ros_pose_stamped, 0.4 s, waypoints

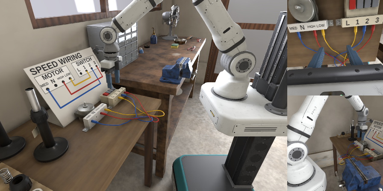R 625 -3 168, 1 0 -100, -40 -92 -1, 55. Camera 479 738 514, 0 -87 -49, -100 0 0
pose: {position: {x: 0.6245, y: -0.0029, z: 0.1678}, orientation: {x: -0.979, y: 0.206, z: -0.005, w: 0.002}}
gripper: {position: 0.0553}

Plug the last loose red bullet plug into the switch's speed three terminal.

finished: true
